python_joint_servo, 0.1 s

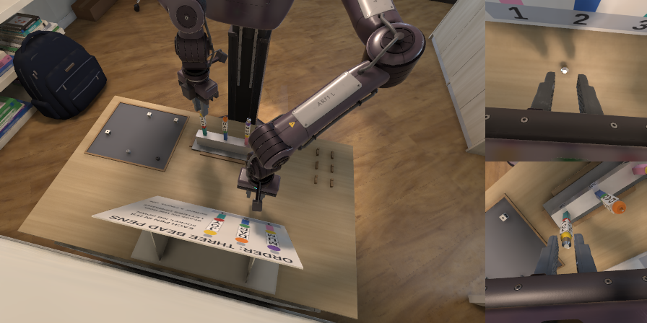R joints 123 10 -133 126 -43 8 -136, 336 -63 248, 0 -1 -100, 48 88 0, 20. L joints 78 27 -108 75 -65 -5 -42, 517 157 113, 0 0 -100, 0 -100 0, 28. Torso joints 736. Base. Camera 799 142 786, -50 -7 -86, -22 97 5
right.servo_j([2.147, 0.182, -2.329, 2.195, -0.759, 0.137, -2.370])
right.gripper.move(0.020)
left.servo_j([1.358, 0.476, -1.876, 1.308, -1.135, -0.087, -0.730])
left.gripper.move(0.028)
torso.move(0.736)
base.move(0.000, 0.000, 0.000)

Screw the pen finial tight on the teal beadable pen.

right.servo_j([2.147, 0.182, -2.329, 2.195, -0.759, 0.137, -2.369])
right.gripper.move(0.000)
